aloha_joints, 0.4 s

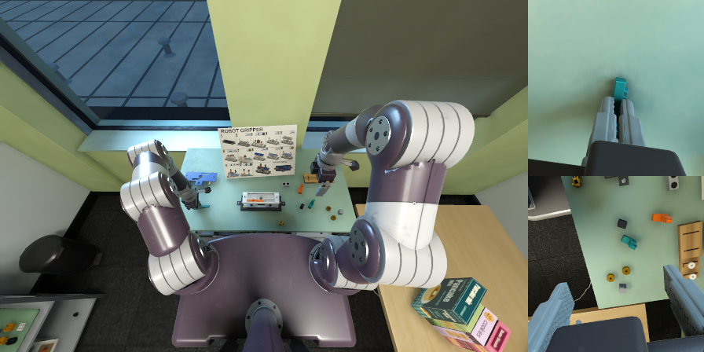R joints 4 -1 37 109 0 34 -94, 363 -210 315, 0 0 -100, 100 0 0, 94. L joints 28 60 31 82 -1 6 72, 379 355 26, 0 0 -100, 99 16 0, 7. Torso joints 833. Base. Head 0 58. Camera 12 1 915, 53 0 -85, 0 -100 0
[0.481, 1.055, 0.544, 1.439, -0.009, 0.103, 1.258, 0.07, 0.072, -0.011, 0.644, 1.908, 0.000, 0.597, -1.645, 1.00, 0.833, 0.000, 0.000, 0.000, 0.001, 1.007]

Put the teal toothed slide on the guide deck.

[0.439, 0.939, 0.558, 1.536, -0.012, 0.107, 1.145, 0.00, 0.072, -0.011, 0.644, 1.908, 0.001, 0.596, -1.647, 1.00, 0.833, 0.000, 0.000, 0.000, 0.001, 1.007]
